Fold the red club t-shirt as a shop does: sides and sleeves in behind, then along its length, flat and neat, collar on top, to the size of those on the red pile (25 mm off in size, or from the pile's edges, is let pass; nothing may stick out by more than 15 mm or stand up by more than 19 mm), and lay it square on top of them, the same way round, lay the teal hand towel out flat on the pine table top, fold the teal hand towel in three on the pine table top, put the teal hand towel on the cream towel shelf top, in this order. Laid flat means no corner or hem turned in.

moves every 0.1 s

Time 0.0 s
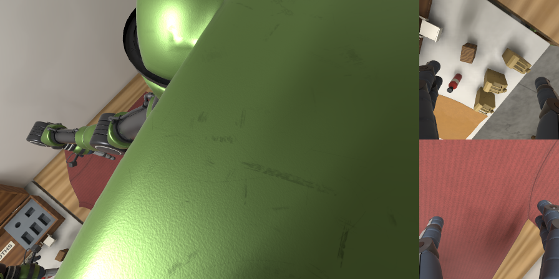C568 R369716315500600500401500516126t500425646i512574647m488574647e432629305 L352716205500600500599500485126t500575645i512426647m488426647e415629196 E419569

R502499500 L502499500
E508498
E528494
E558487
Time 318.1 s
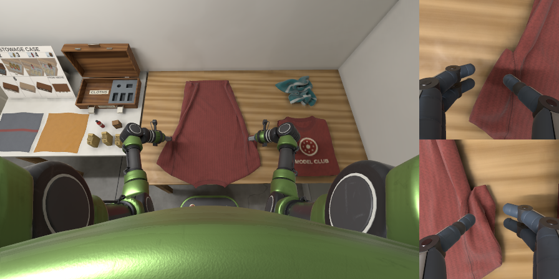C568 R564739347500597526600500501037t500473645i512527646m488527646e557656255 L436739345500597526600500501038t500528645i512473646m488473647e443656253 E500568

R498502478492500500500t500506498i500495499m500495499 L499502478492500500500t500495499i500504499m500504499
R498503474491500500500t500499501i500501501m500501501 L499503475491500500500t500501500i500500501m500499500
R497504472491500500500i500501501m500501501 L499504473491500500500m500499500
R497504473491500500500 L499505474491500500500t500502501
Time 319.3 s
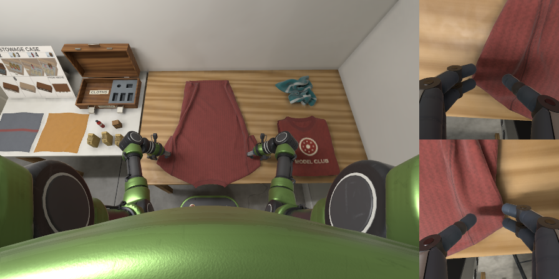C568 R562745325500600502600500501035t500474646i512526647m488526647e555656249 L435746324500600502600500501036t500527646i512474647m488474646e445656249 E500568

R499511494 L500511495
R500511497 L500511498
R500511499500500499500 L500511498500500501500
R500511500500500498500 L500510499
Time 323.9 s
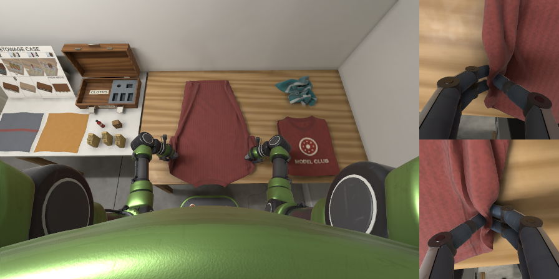C568 R559753324502600501600498501000t500489645i512506647m488506647e555656250 L447745323498600500600502501000t500513645i512495647m488496647e446656244 E500568

L519484499500500504500
L520485500500500504500
L520485499500500505500
L520485499501500507500
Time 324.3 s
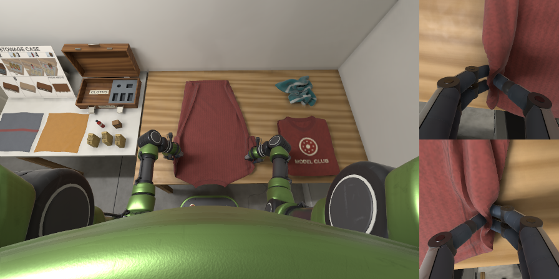C568 R559753324502600501600498501000t500489645i512506647m488506647e555656250 L454740324493600500600507501000t500513645i512495647m488496647e445656241 E500568

L519484499501500509500
L519485499502500510500
L520487499502500511500
L520491498502500512500t500472484
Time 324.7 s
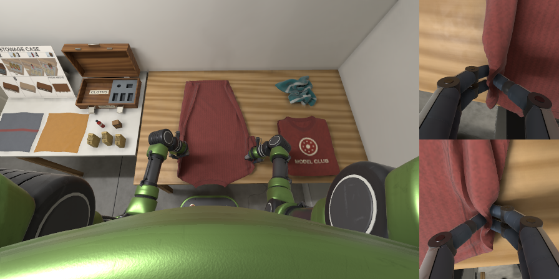C568 R559753324502600501600498501000t500489645i512506647m488506647e555656250 L460734324481598502598519501000t500513645i512495647m488496647e443656239 E500568

L520495499502501512500
L519500499502501513500
L519505499502501514500
L519509499502500515500
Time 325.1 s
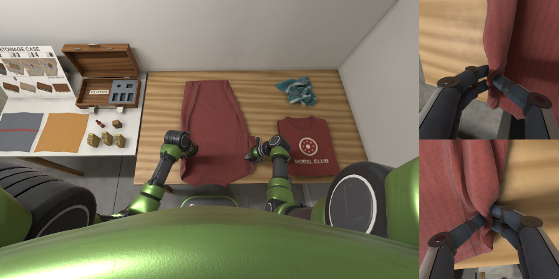C568 R559753324502600501600498501000t500489645i512506647m488506647e555656250 L467734324465594504594535501000t500512644i512495647m488496647e442656242 E500568

L519512499502501515500
L519513499502501514500
L518513499501501513500
L518513499501500512500
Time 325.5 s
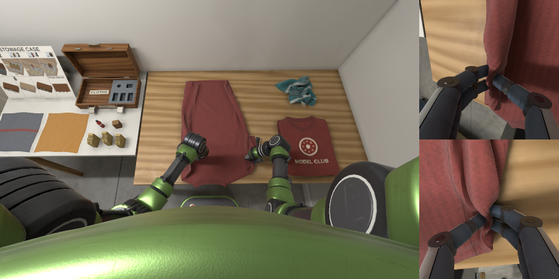C568 R559753324502600501600498501000t500489645i512506647m488506647e555656250 L473738324449586506586552501000t500512644i512495648m488495647e444656249 E500568

L517512498501500511500
L516512499501501510500
L515512499501501509500
L515512499501501509500
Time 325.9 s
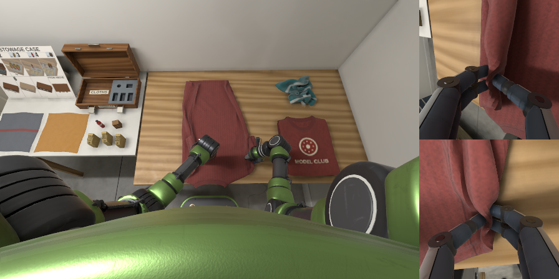C568 R559753324502600501600498501000t500489645i512506647m488506647e555656250 L479743323438578507578563501000t500512644i512494648m488495647e450656256 E500568

L514512499500500508500
L513511499500500506500
L510509499500500504500
L508506499500500503500
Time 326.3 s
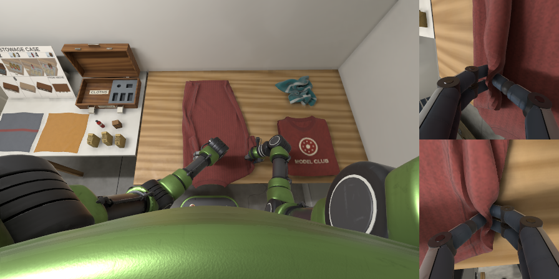C568 R559753324502600501600498501000t500489645i512506647m488506647e555656250 L483747323431572508572569501000t500512644i512494648m488495647e456655262 E500568

L505504499
L502502499500500501500
hold
hold
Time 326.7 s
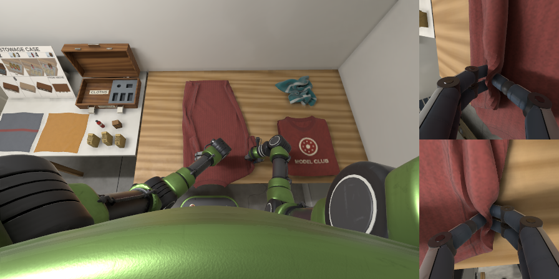C568 R559753324502600501600498501000t500489645i512506647m488506647e555656250 L484748323430571508571571501000t500512644i512494648m488495647e459654264 E500568

hold
hold
hold
hold
L499499500
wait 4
L500500499
hold
L501500499
L503500499
L506500499
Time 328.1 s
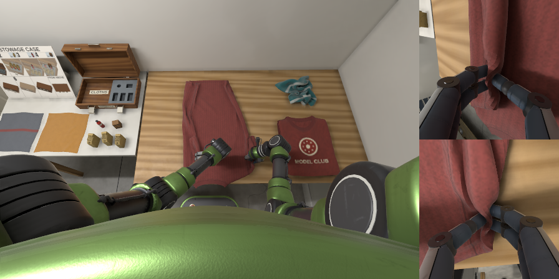C568 R559753324502600501600498501000t500489645i512506647m488506647e555656250 L485748323430571508571571501000t500512644i512494648m488495647e459654264 E500568

L508501499
L509501499
L509501499
L507500499
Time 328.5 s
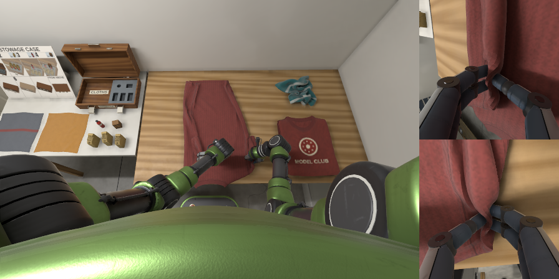C568 R559753324502600501600498501000t500489645i512506647m488506647e555656250 L488748323430571508571571501000t500512644i512494648m488495647e461653266 E500568

L505500500
hold
L501500499
hold
hold
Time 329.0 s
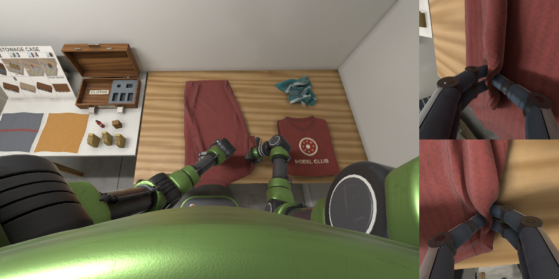C568 R559753324502600501600498501000t500489645i512506647m488506647e555656250 L489748323430571508571571501000t500512644i512494648m488495647e462653267 E500568

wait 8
Lt500474486i500525486m500521488
L500499499500500499500t500484492i500513492m500510493
L500499499501500497500t500504499i500492497m500491498
L501499499501500495500t500516502i500480499m500479500
L501498499500500494500t500519502i500478499m500478500
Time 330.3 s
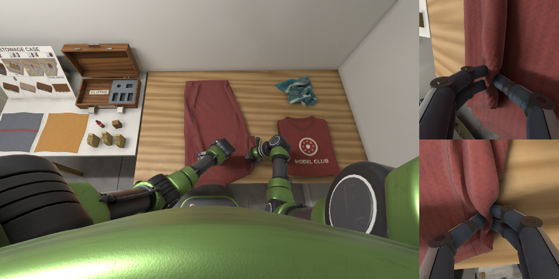C568 R559753324502600501600498501000t500489645i512506647m488506647e555656250 L489748323432573508573569501012t500516644i512487646m488487646e461654266 E500568

L502497500500500494500t500515502i500483501
L502496500500500494500t500506500i500493500m500493500
L501496499500500494500t500501500
L502493499500500493500
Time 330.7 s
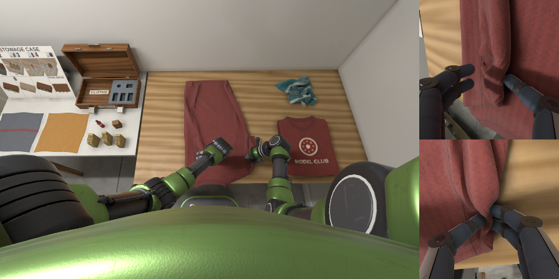C568 R559753324502600501600498501000t500489645i512506647m488506647e555656250 L490747324437578508578563501041t500530645i512472646m488472646e458654263 E500568

L503489499500500493500
L503484499500500493500m500501500
L503481499500500493500
L502481499500500493500
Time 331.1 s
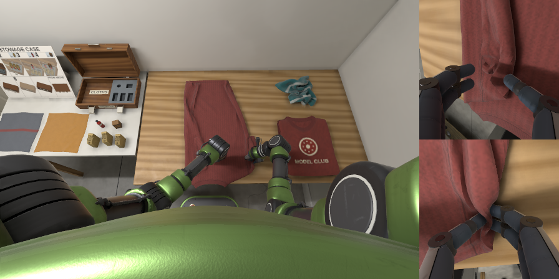C568 R559753324502600501600498501000t500489645i512506647m488506647e555656250 L492743324444583508583556501040t500529645i512472646m488472646e454655260 E500568

L501483500500500492500
L496486502501500491500
L491489506501500491500
L483491511501501490500
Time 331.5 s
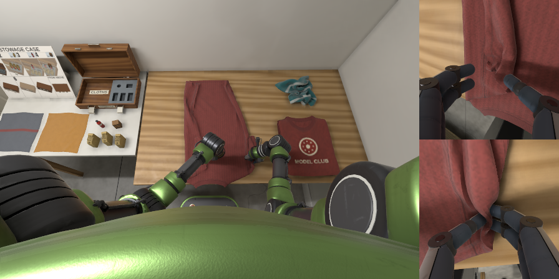C568 R559753324502600501600498501000t500489645i512506647m488506647e555656250 L491738324453588508588547501040t500529645i512472646m488472646e449656255 E500568

L477491517501501489500
L469492522502501488500
L465492526502500488500
L462494528503500489500
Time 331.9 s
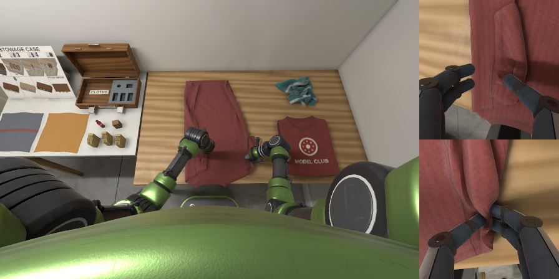C568 R559753324502600501600498501000t500489645i512506647m488506647e555656250 L482735332467594510594533501040t500529645i512472646m488472646e445656251 E500568

L462494530503501489500
L462496530502501490500
L464497531502501490500
L467498531502500491500
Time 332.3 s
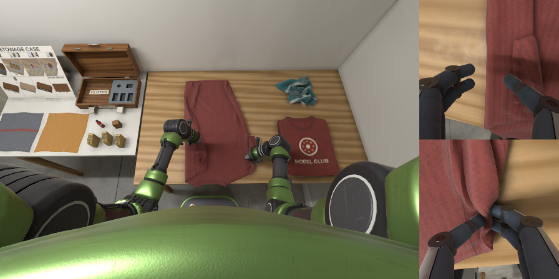C568 R559753324502600501600498501000t500489645i512506647m488506647e555656250 L469734343480597513598520501040t500529645i512472646m488472646e445656253 E500568

L469499530502500492500
L471500530502500493500
L471501531502500493500
L471502533502500493500
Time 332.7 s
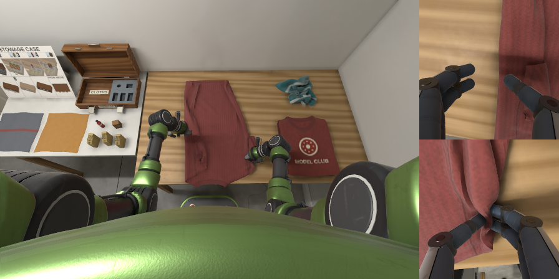C568 R559753324502600501600498501000t500489645i512506647m488506647e555656250 L459734354490598515599510501040t500529645i512472646m488472646e445656261 E500568

L472503533502500493500
L474503532501500494500
L477503529501500495500
L481503524501500497500
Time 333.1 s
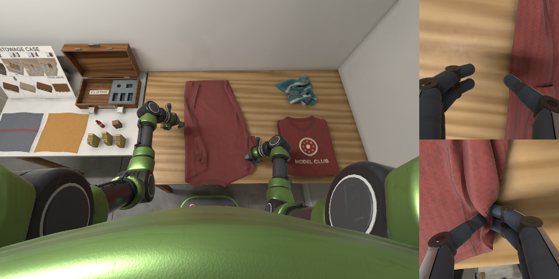C568 R559753323502600501600498501000t500489645i512506647m488506647e555656250 L450735365498599517600502501040t500529645i512472646m488472646e442653274 E500568

L485502518501500498500
L492501510
hold
L500500500
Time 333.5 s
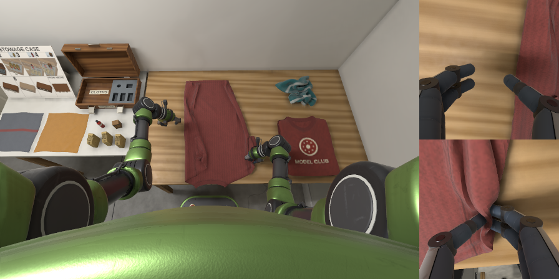C568 R559753323503600501600497501000t500489645i512506647m488506647e555656249 L446736370500599517600500501040t500529645i512472646m488472646e440651280 E500568

hold
hold
L500499499
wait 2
R498498499
R496496499500500501500
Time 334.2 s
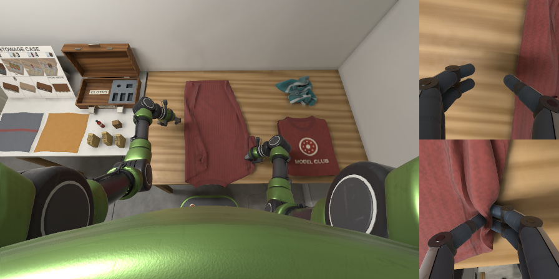C568 R559753323502600501600498501000t500489645i512506647m488506647e555656249 L446736370500598517600500501040t500529645i512472646m488472646e440651280 E500568

R492493499
R490490500500500502500
R487487500
R485486499
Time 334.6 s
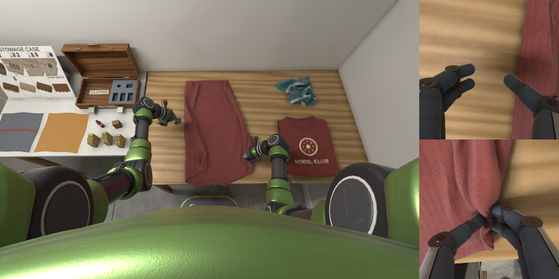C568 R555749324501600500600499501000t500489645i512506647m488505647e555656248 L446736370500598517600500501040t500529645i512472646m488472646e440651280 E500568

R484486498
R484485498500500499500
R484485499500500498500
R483485499500500497500
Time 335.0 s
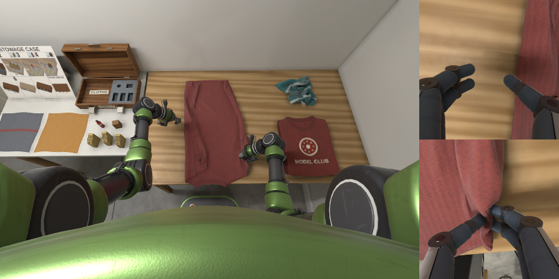C568 R549744323502600500600498501000t500489645i512506647m488506647e554656244 L446736370500598517600500501040t500529645i512472646m488472646e440651280 E500568

R483486500500500496500
R483486500500500495500
R483487499501500494500
R484487498501500492500
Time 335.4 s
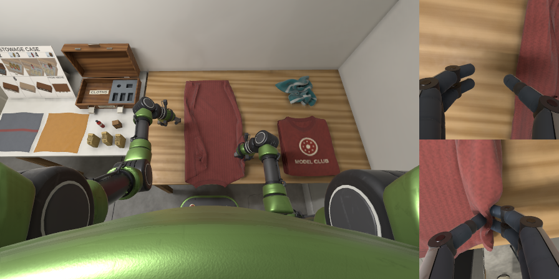C568 R544740323509600501600491501000t500489645i512506647m488506647e555656241 L446736370500599517600500501040t500529645i512472646m488472646e440651280 E500568

R483487498502500491500
R483487499502500489500
R483490499502499489500
R483493499502499488500
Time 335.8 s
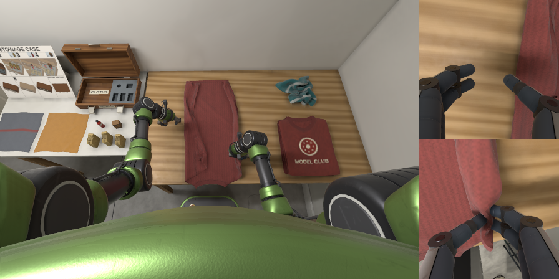C568 R538736323522597503597477501000t500489645i512506647m488506647e557656239 L446736370500598517600500501040t500529645i512472646m488472646e440651280 E500568

R483498499502499487500
R482502498502500486500
R482507498502500486500
R481509499502499485500
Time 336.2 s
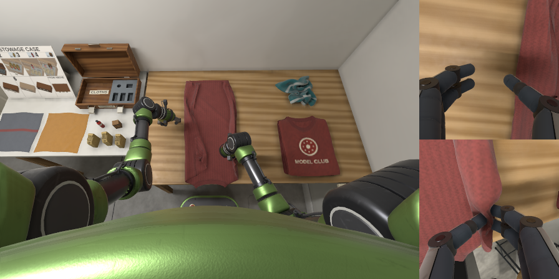C568 R532737323539592505592461501000t500489644i512507647m488506647e558656242 L446736370500598517600500501040t500529645i512472646m488472646e440651280 E500568

R481511499502499485500
R481512499502499486500
R481512498502499487500
R482512499501499489500
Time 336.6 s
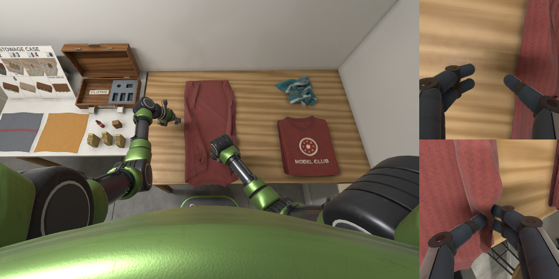C568 R526741323555583508584445501000t500490644i512507647m488506647e556656249 L446736370500598517600500501040t500529645i512472646m488472646e440651280 E500568

R482511499501499490500
R483511499501500491500
R482510498501500491500
R483510498501500491500
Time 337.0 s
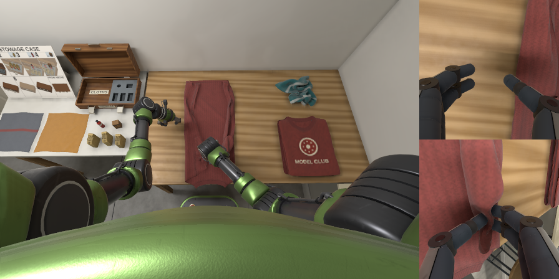C568 R520745323564576509576436500000t500490644i512507648m488506647e550656257 L446736370500598517600500501040t500529645i512472646m488472646e440651280 E500568

R484510499500499493500
R486509499500499494500
R489507499500500496500
R492505499500500497500
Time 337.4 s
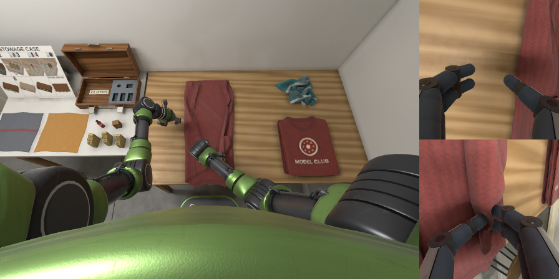C568 R515748323570571510571430501000t500490644i512507648m488506647e543655263 L446736370500598517600500501040t500529645i512472646m488472646e441651280 E500568

R496503499
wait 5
R500499499
hold
hold
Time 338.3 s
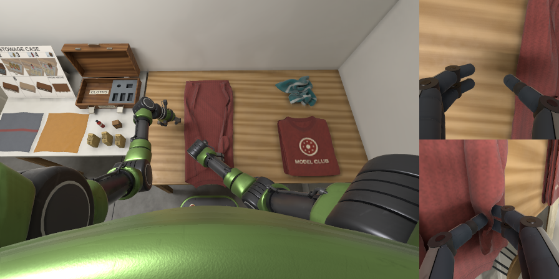C568 R514748323570571509571429501000t500490644i512507648m488506647e541654264 L446736370500598517600500501040t500529645i512472646m488472646e441651280 E500568

Rt500526486i500476487m500478488
R500499499500500502500t500513493i500489493m500491493
R500499499500500503500t500493500i500509498m500510498
R500499499500500504500t500482502i500519499m500521500
R499498500501500505500t500479502i500521499m500522500
